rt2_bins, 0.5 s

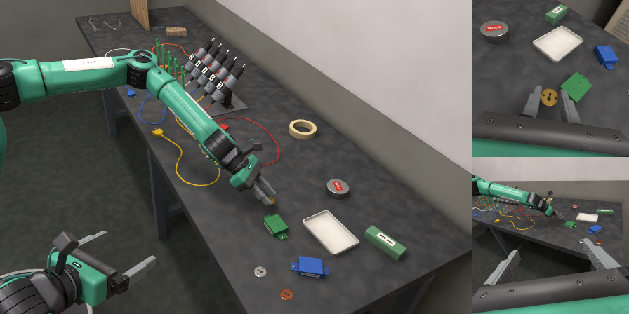R 618 -128 257, 30 89 -33, 95 -30 7, 110. L 839 306 55, 76 -13 -63, -17 -99 0, 31. Camera 895 -545 851, -15 78 -61, 97 23 5

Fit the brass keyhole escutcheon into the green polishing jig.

0 128 128 128 128 128 128 0 138 107 132 129 127 202 197
